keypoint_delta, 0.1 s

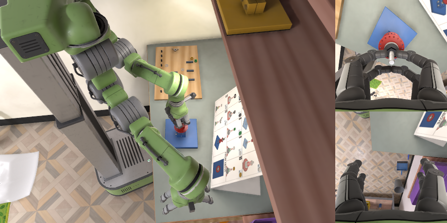R 20 800 166, 0 100 0, 98 0 20, 126, tips 18 -74 147, 18 74 147, -18 74 147, -18 -74 147. L -3 910 523, 1 100 0, 52 0 -85, 13, tips 19 15 131, 18 -14 131, -18 -5 127, -18 7 127. Base. Camera 1062, -4 85 53, 100 5 0

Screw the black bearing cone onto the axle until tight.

R500500500499500500500500500 L500500502495500494500499507t500502500i500499500m500498500r500502500 B500500500
